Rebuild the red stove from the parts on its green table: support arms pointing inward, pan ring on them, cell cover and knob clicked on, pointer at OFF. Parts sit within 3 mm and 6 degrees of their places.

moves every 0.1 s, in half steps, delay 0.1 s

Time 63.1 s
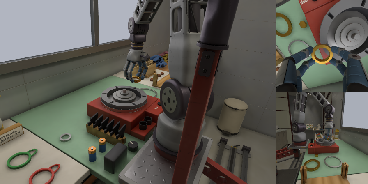C525 R499582461500600501425501434046t519470646i518531646m482528646r482473645e532458396

R460484412500494500500
R461502418
R467520428498496501500
R476536455
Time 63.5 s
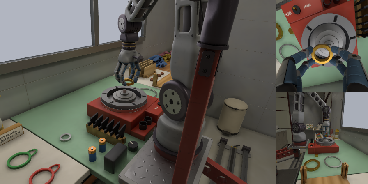C525 R491582443501600501428501431046t519470646i518531646m482528646r482473645e534457387

R489540478499496502500
R496528495
hold
hold
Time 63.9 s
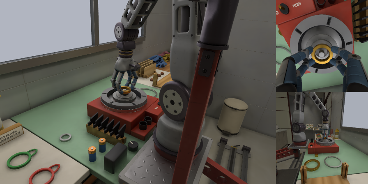C525 R490588440500600500429500430046t519470646i518531646m482528646r482473645e532457389

R500498500
hold
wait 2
R499504502498500499500
R499510504
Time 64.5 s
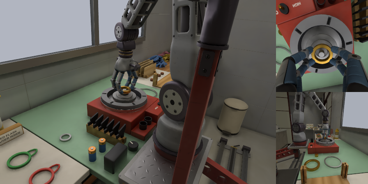C525 R490587440500600500429500430046t519470646i518531646m482528646r482473645e531457390

R499520504
R501524502
R500516500i501476493m501481495r501518495
hold
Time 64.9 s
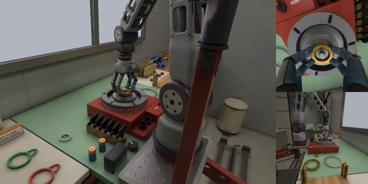C525 R489591441500600499429500430046t519470646i518531646m482528646r482473645e529458393

hold
Rt499512497i501482495m501485496r501514496
Rt500504499i500494499m500495499r500505499
Rt500499500i500501500m500501500r500499500
R500500500
Rt500499500
Ri500501500m500501500r500499500
Rt500497500i500502500m500503500r500497500
R500496500t500493500i500507500m500508500r500491500
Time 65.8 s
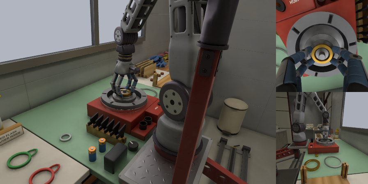C525 R489592441500600499429500430051t519467646i518534646m482531646r482470646e529458393

R502478499t500489500i500512500m500512500r500487500
R507458504t500489500i500512500m500513500r500486500
R528450519t500489500i500511500m500512500r500487500
R554456534t499490500i500511500m500512500r500488500
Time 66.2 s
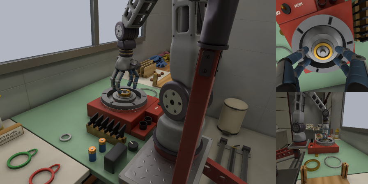C525 R491585442500600499429500430073t519456646i518545646m482543646r482457646e532457390

R574476545t499489500i500511500m500512500r500488500
R584496553t500489500i500512500m500512500r500488500
R589512555t500489500i500512500m500512500r500488500
R589520555t500489500i500512500m500512500r500488500
